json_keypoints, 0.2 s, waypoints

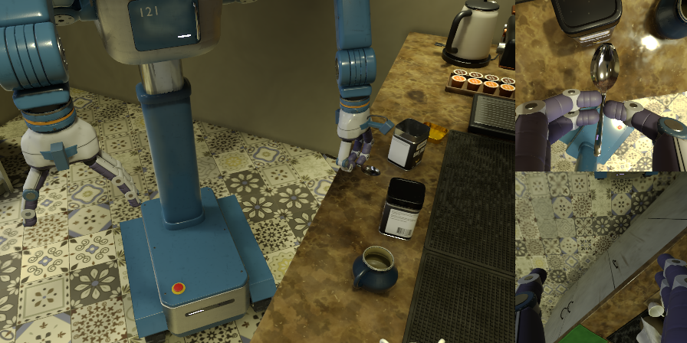R 659 -225 1104, 0 0 -100, 0 100 0, 126, tips 0 -75 146, 12 74 147, -12 74 147. L 543 323 941, 11 8 -99, 53 -85 -1, 2, tips 0 11 129, 12 -7 130, -12 -9 131. Camera 1187 -137 1547, -73 26 -63, 34 94 0
{"right": {"points": [659.2, -224.9, 1223.8, 659.2, -298.0, 1103.9, 659.4, -151.9, 1103.8], "thumb": [0.0, -74.9, 145.6], "index": [11.5, 73.6, 146.7], "middle": [-11.5, 73.6, 146.7]}, "left": {"points": [529.5, 313.6, 1060.4, 548.3, 313.6, 941.4, 536.9, 331.8, 941.5], "thumb": [0.0, 10.7, 129.4], "index": [11.5, -7.1, 130.1], "middle": [-11.5, -8.9, 131.1]}}

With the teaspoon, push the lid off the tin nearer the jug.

{"right": {"points": [659.5, -224.8, 1223.9, 659.4, -297.9, 1103.9, 659.5, -151.8, 1103.8]}, "left": {"points": [535.4, 302.0, 1044.3, 554.3, 305.8, 925.5, 540.4, 320.2, 925.4], "thumb": [0.0, 7.1, 127.0], "index": [11.5, -4.1, 129.1], "middle": [-11.5, -4.9, 129.1]}}
